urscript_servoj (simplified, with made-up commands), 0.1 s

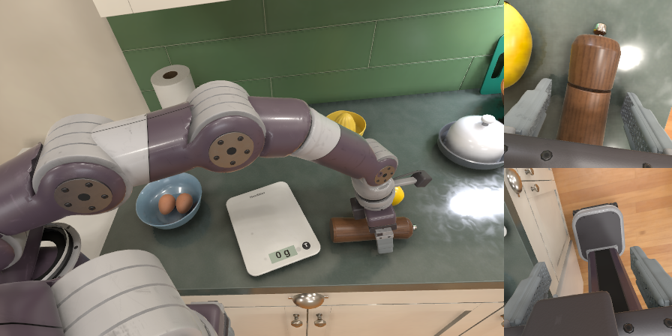R joints -39 10 25 99 0 46 39, 348 43 1155, 0 0 -100, 0 -100 0, 94. L joints 17 76 1 54 7 35 157, 632 348 939, 23 -1 -97, 0 -100 1, 80. Torso joints 852. Camera 436 6 1534, -11 68 -73, 99 2 -13
right: servoj([-0.6814, 0.1755, 0.4368, 1.7214, -0.0015, 0.8079, 0.6827])
right: rq_move(0)
left: servoj([0.2992, 1.3320, 0.0221, 0.9477, 0.1286, 0.6178, 2.7452])
left: rq_move(38)
set_torso([0.852])

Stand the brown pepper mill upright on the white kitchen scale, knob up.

right: servoj([-0.6812, 0.1764, 0.4365, 1.7205, -0.0013, 0.8085, 0.6824])
left: servoj([0.2993, 1.3317, 0.0217, 0.9474, 0.1290, 0.6188, 2.7450])
